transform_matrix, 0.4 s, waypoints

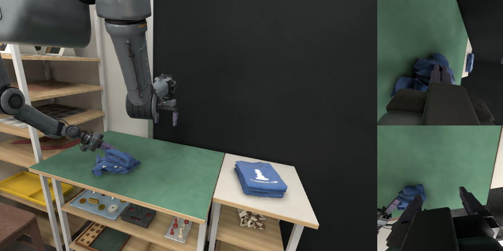R 538 -139 254, 0 0 -100, 0 -100 0, 94. L 441 136 78, 49 -69 -53, 1 -60 80, 7. Base. Camera -333 -520 571, 91 26 -33, 30 -95 7
right matrix: 1.000 0.000 -0.001 0.538 0.000 -1.000 0.000 -0.139 -0.001 0.000 -1.000 0.254; gripper: 0.094
left matrix: 0.874 0.010 0.486 0.441 0.393 -0.604 -0.693 0.136 0.287 0.797 -0.532 0.078; gripper: 0.007
base: 0.000 0.000 0.000

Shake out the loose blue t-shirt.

right matrix: 1.000 0.000 0.000 0.538 0.000 -1.000 0.000 -0.139 0.000 0.000 -1.000 0.254
left matrix: 0.869 -0.031 0.494 0.445 0.354 -0.659 -0.663 0.124 0.346 0.751 -0.562 0.164; gripper: 0.005
